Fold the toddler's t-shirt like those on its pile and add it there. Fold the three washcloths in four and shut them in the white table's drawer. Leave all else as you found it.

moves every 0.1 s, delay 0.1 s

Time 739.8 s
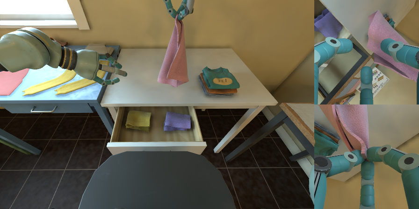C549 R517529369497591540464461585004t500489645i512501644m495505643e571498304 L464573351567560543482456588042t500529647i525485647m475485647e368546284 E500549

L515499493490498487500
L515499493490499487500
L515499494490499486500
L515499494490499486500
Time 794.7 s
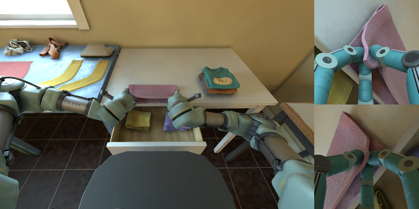C549 R523618360505555584497584445003t500488645i507504644m494504643e588599304 L463618363505555584503416554002t500512646i506496645m495495644e395562310 E500549

hold
R500498499500500500500
hold
L500498499
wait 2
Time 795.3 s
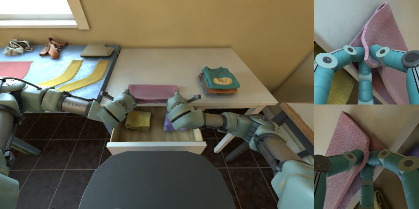C549 R523618359505554584496584446003t500488645i507504644m494504643e588600304 L464618362505555584503416555002t500512646i506496645m495495644e395563310 E500549

hold
L500498499
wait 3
Rt500508496i492495495m508495496 Lt500491495i491506493m507506495
R500498499t500502499i500500499m500499500 L500498499t500498498i499501498m499502499
Rt500496501i507504502m493504503 Lt500504500i508497501m491497502
Rt500494501i508505503m491505503 Lt500506501i510496502m490496503
Rt500494501i508505503m490505503 Lt500506501i510495502m490495503
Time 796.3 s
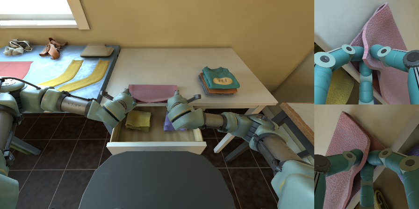C549 R523618359505554584496584446009t500486646i510506644m491506645e588600304 L463618362505555584503416555008t500514645i509495645m491494644e395562310 E500549

Rt500497501i504502502m495503502 Lt500503501i505497502m494497502
R500498499t500498500i503502500m496502500 Lt500503501i503498501m496498501
R500497499i502501500m498501500 L501498499t500502500
L501497499t500501500m499500500
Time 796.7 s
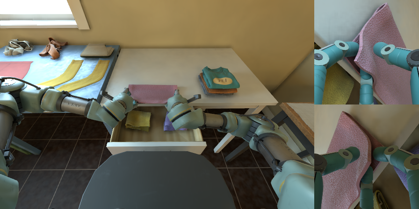C549 R523618359505554584496584446022t500481647i516509646m484510647e588600304 L463618362505555584503416555023t500519647i517491647m483490647e395562310 E500549

hold
R501498499 L500497499
hold
hold
R500498498
